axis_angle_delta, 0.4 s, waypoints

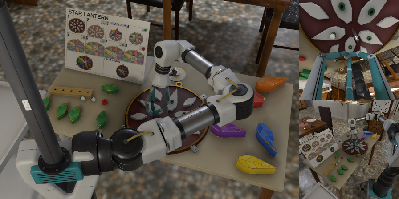R 401 -307 84, -27 22 -94, -96 -17 23, 7, tips 0 -12 199, 3 2 198, -11 8 200. Base. Camera -512 -263 1304, 63 -2 -78, -8 -100 -4

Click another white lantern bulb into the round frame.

position: -4.6 -8.3 -1.0; rotation: 0.81 -0.51 0.31 33.2; gripper: 0.0; thumb: 0.0 0.5 -0.2; index: -0.1 -0.2 -0.1; middle: 0.5 -0.5 -0.2
base: 0.0 -0.1 0.0
